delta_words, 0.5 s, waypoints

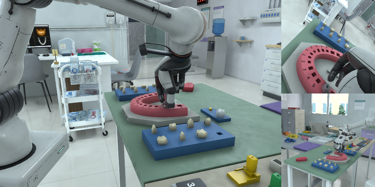R 79 248 685, 1 100 0, -16 0 99, 14, tips 25 42 155, 25 92 157, 9 62 105, -14 57 93, -30 56 84. Base. Camera 301, -1 28 96, 100 2 0

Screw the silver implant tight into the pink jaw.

R tipleft 1 close 7t500505500i500495500m500500500r500500500l500500500 B500500500
